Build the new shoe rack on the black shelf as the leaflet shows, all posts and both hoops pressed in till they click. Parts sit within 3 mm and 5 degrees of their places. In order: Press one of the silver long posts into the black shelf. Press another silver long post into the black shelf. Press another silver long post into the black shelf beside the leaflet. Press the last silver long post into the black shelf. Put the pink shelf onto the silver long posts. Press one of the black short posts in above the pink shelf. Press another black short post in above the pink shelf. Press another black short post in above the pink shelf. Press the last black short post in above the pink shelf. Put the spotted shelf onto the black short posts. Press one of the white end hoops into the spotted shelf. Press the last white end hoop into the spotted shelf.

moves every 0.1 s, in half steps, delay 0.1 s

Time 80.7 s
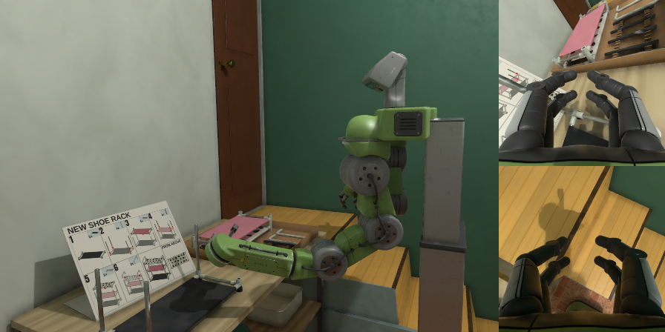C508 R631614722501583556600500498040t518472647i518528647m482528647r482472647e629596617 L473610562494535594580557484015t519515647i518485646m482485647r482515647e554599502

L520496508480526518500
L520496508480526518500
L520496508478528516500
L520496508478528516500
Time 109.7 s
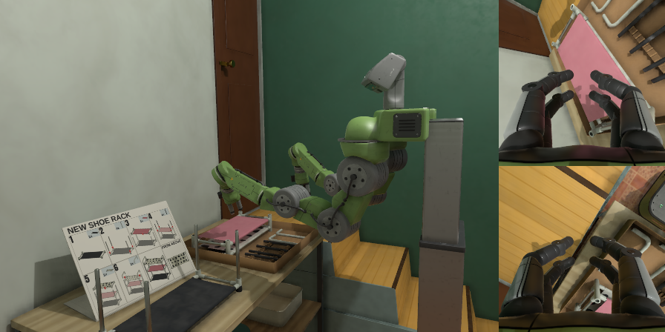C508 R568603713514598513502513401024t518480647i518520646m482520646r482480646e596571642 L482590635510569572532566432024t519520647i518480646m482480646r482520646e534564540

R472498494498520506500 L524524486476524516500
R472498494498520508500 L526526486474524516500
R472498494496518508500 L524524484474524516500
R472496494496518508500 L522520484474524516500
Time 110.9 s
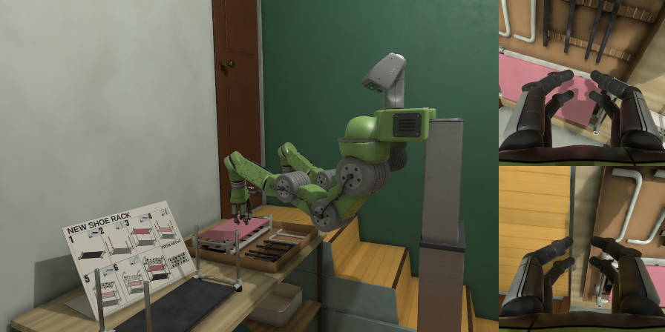C508 R550604710504600501460503408024t518480647i518520646m482520646r482480646e588568648 L492602622508598518469520407024t519520647i518480646m482480646r482520646e536554552

R486500494500512504500 L508506474478524512500
R490498494500508502500 L508504478480520510500
R494498494500506502500 L506502482486514508500
R494498494500504502500 L504502488492508504500
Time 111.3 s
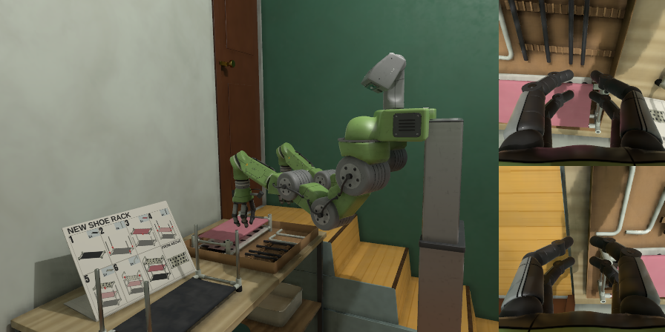C508 R546604710501600500452501412024t518480647i518520646m482520646r482480646e586568649 L493603617502600502453503412024t519520647i518480646m482480646r482520646e539553554

Re504462494 L502500492496504502500e496530510
R500496496
hold
hold
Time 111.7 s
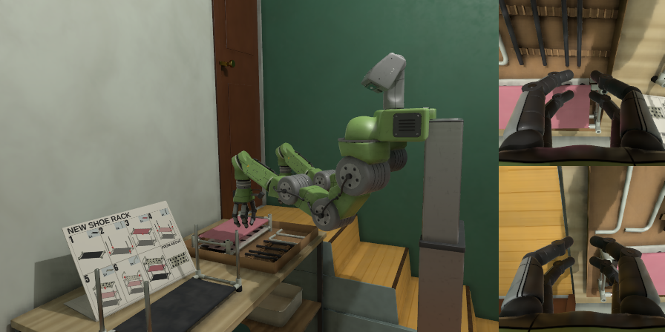C508 R546604709501600500451500413024t518480647i518520646m482520646r482480646e586569649 L493604616500600500451500413024t519520647i518480646m482480646r482520646e539557555

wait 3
R504496494
hold
hold
Re504460494
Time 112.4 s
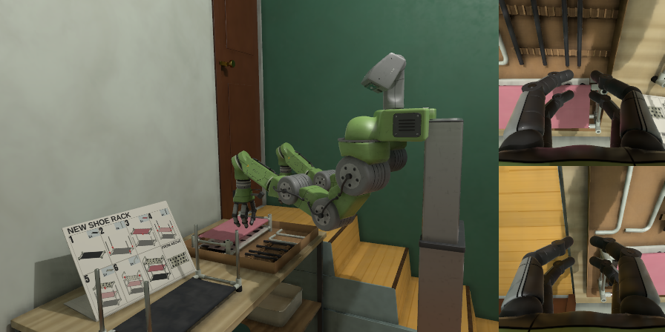C508 R546604709501600500451500413024t518480647i518520646m482520646r482480646e586569649 L493604616500600500451500413024t519520647i518480646m482480646r482520646e539557555

Re504460494
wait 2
B503501500
B510504501
B521508501
R494500496500500500500 B532512502
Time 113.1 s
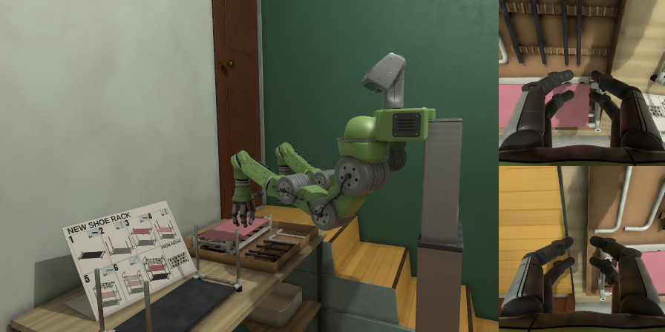C508 R544604709500600500451500413024t518480647i518520646m482520646r482480646e584569649 L491603616500600500451500413024t519520647i518480646m482480646r482520646e537557556

R492500498 B540516503
B544518503
B545517503
B543516503
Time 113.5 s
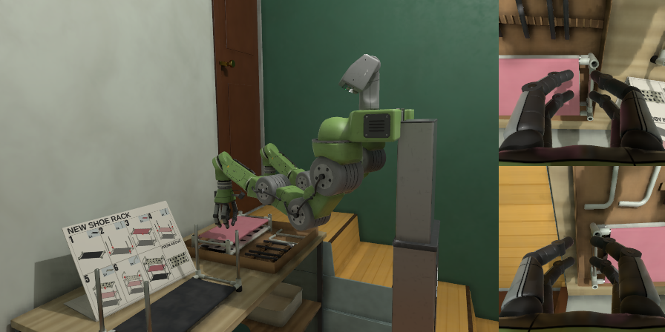C508 R523604711501600500452500412024t518480647i518520646m482520646r482480646e567569651 L471604618500600500452500412024t519520647i518480646m482480646r482520646e520557557

B537514503
B528511502
B517507501
hold
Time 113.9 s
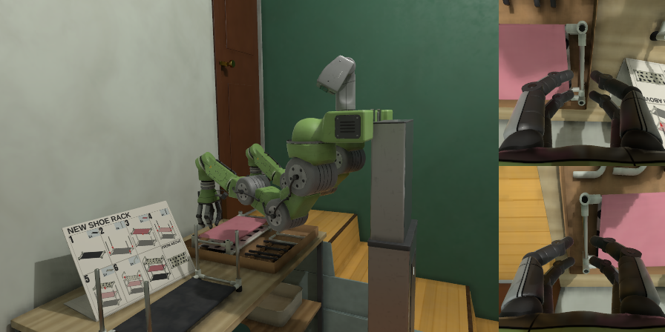C508 R507604713501600500453500412024t518480647i518520646m482520646r482480646e550569653 L456604619500600500452500412024t519520647i518480646m482480646r482520646e504557559

hold
hold
hold
hold
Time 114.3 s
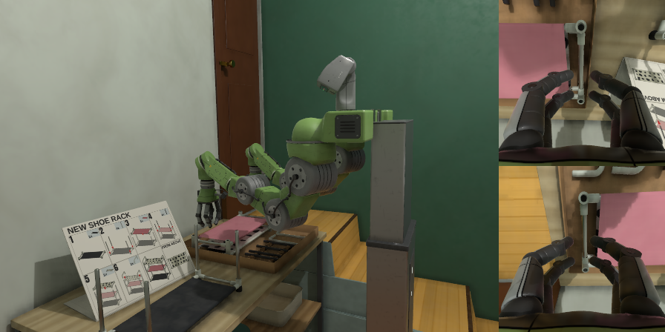C508 R508603713500600500453500412024t518480647i518520646m482520646r482480646e548569654 L456603619500600500452500412024t519520647i518480646m482480646r482520646e502557559

hold
hold
hold
hold
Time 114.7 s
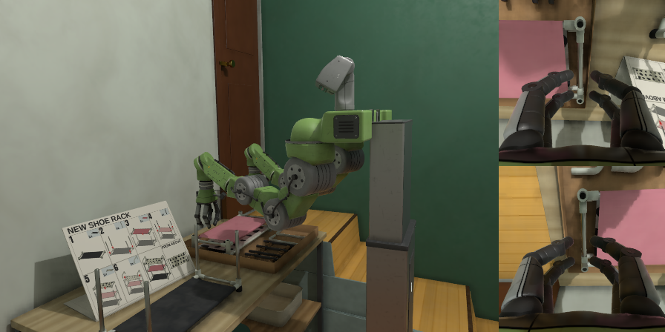C508 R506604713500600500453500412024t518480647i518520646m482520646r482480646e548569654 L455604619500600500452500412024t519520647i518480646m482480646r482520646e502557559

hold
R500504496 L502506496
R496510496 L500514496
R494520496 L502522496500498500500
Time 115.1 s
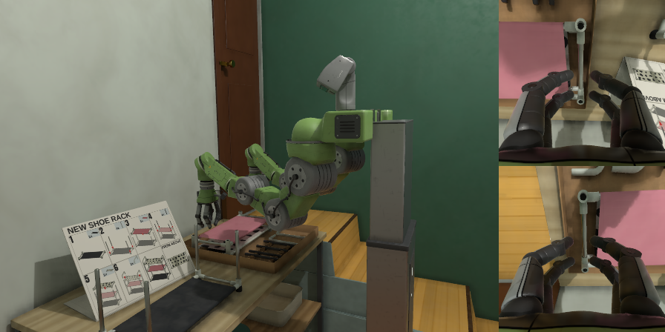C508 R507605713500600500453500412024t518480647i518520646m482520646r482480646e548569654 L456605619500600500452500412024t519520647i518480646m482480646r482520646e502557559

R496526496e498510498 L504528496
R500524496e502508498 L504528496
R502518496e502508498 L502520496
Re500508500
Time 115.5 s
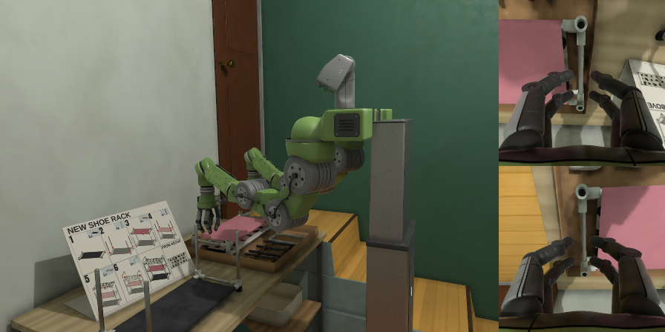C508 R506610713500600500453500412024t518480647i518520646m482520646r482480646e548571653 L456610619500600500453500412024t519520647i518480646m482480646r482520646e503561559

hold
hold
hold
R502506496500498500500 L502508496
R502516498 L502518496
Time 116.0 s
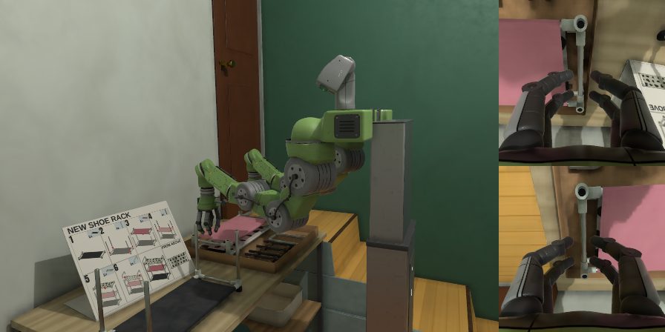C508 R506611713500600500453500412024t518480647i518520646m482520646r482480646e548572653 L456611619500600500453500412024t519520647i518480646m482480646r482520646e503562559

R500528498 L500530496
R500534498502500502500 L500536498
R500536496 L500538496502498500500
R502532498 L502534494
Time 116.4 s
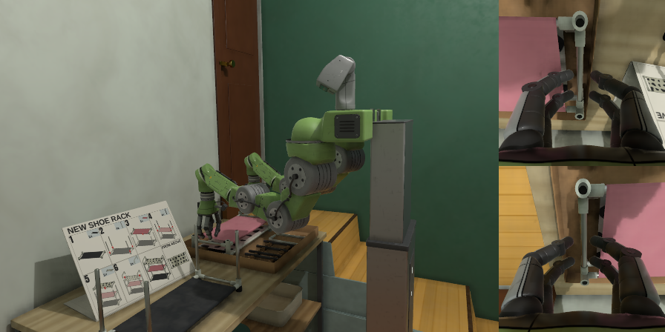C508 R505617713500600500454500411024t518480647i518520646m482520646r482480646e548575652 L456617619500600500453500412024t519520647i518480646m482480646r482520646e503565558

R502526498 L502526494
R504520498 L500520496
R502514498 L500516496
R502510498t500503500i500498500m500498500r500502500 L500510496t500497500i500502500m500502500r500498500
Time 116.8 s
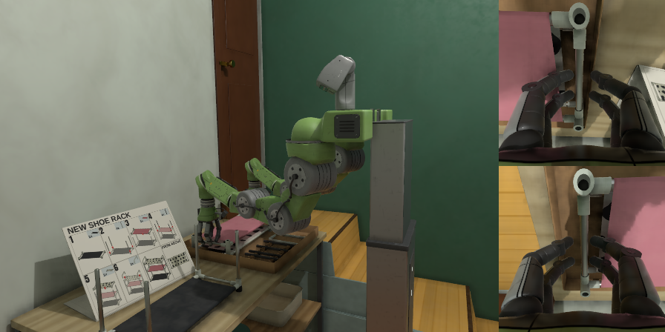C508 R505623714500600500454500411024t518480647i518520646m482520646r482480646e549579652 L456623618500600500454500411024t519520647i518480646m482480646r482520646e503569557

R500504494t500505500i500496500m500496500r500504500 L502506498t500495500i500504500m500504500r500495500
R500504492t500505500r500504500 L504504502
R498502492t500505500i500496500m500496500r500504500 L504502504t500495500i500504500m500504500r500495500
R498500492t500505500i500496500m500496500r500505500 L504502502t500495500i500504500m500504500r500495500
